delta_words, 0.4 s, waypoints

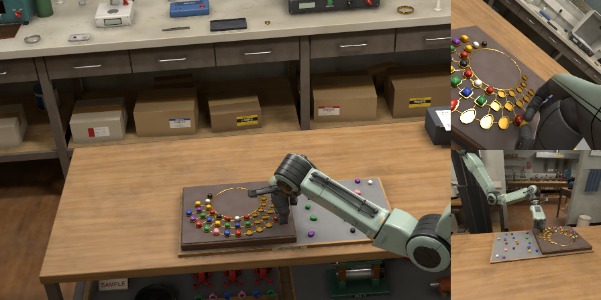R 61 1160 1401, 0 100 0, -6 0 100, 0, tips 23 43 128, 25 69 130, 8 53 76, -14 51 68. Camera 1216, -4 56 83, 100 7 0

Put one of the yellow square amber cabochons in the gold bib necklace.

R left 55 up 2 away 7 cw 5 open 1t501508496i501492496m500500500r500500500
